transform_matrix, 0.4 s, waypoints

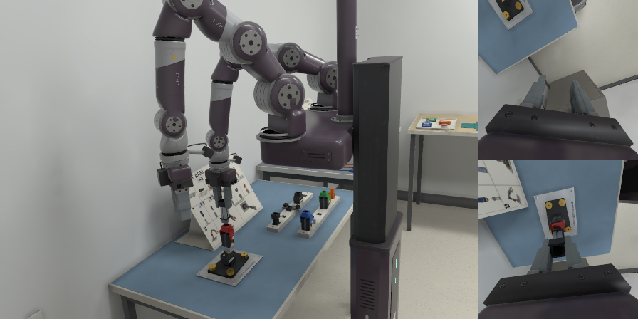R 333 88 242, -1 -1 -100, -100 0 1, 27. L 235 413 372, 0 -1 -100, -78 62 -1, 48. Base. Camera -364 1106 762, 50 -82 -29, -86 -50 -8
right matrix: -0.003 -1.000 -0.006 0.333 -1.000 0.003 -0.005 0.088 0.005 0.006 -1.000 0.242; gripper: 0.027
left matrix: -0.620 -0.785 -0.001 0.235 -0.785 0.620 -0.010 0.413 0.008 -0.006 -1.000 0.372; gripper: 0.048
base: 0.000 0.000 0.000

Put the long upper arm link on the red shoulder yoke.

right matrix: -0.003 -1.000 -0.005 0.334 -1.000 0.003 -0.005 0.087 0.005 0.005 -1.000 0.225; gripper: 0.008
left matrix: -0.620 -0.785 0.000 0.235 -0.785 0.620 -0.009 0.414 0.007 -0.006 -1.000 0.372
